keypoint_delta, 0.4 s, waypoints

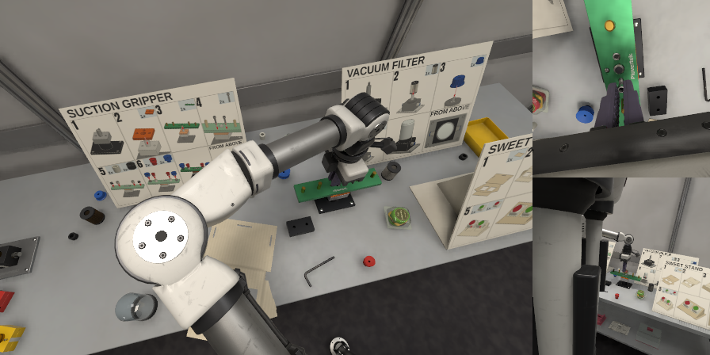R 156 538 295, -1 100 0, 29 0 -96, 8. Base. Camera 655, -3 87 49, 100 4 0

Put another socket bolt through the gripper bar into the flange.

R499519502504500490500500503 B500500500
